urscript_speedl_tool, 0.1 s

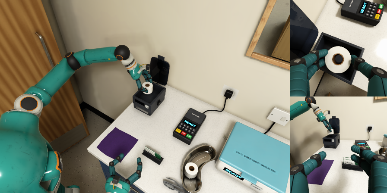R -60 762 368, 35 4 94, 94 0 -35, 55, tips 0 -37 145, 12 35 147, -12 35 147. L 13 749 777, 50 86 -3, -23 10 -97, 47, tips 0 32 145, 12 -31 146, -12 -32 146. Camera 1818, 0 73 68, 100 0 0

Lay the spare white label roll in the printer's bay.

speedl(in_tool([0.000, 0.000, 0.000, 0.00, 0.00, 0.00]), a=5) # right
rq_move(144) # right
set_thumb([0.000, 0.000, 0.000]) # right
set_index([0.000, 0.000, 0.000]) # right
set_middle([0.000, 0.000, 0.000]) # right
speedl(in_tool([-0.022, -0.038, 0.101, 0.00, 0.00, 0.00]), a=5) # left
rq_move(190) # left
set_thumb([0.000, 0.000, 0.000]) # left
set_index([0.000, 0.000, 0.000]) # left
set_middle([0.000, 0.000, 0.000]) # left
